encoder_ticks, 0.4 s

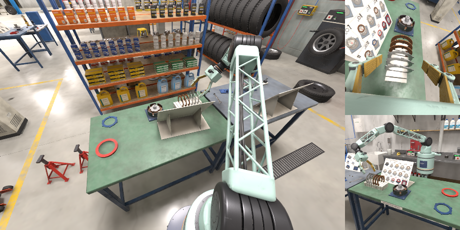R joints 37 69 54 37 80 -143, 906 -405 1027, 13 65 -75, 99 -2 15, 146. Torso joints 280. Base. Camera 55 179 1712, 66 -27 -71, -38 -93 0
2467,2831,2666,2470,2959,416,146,280,0,0,2048

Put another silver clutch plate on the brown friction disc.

2494,2896,2577,2464,2985,388,146,280,0,0,2048
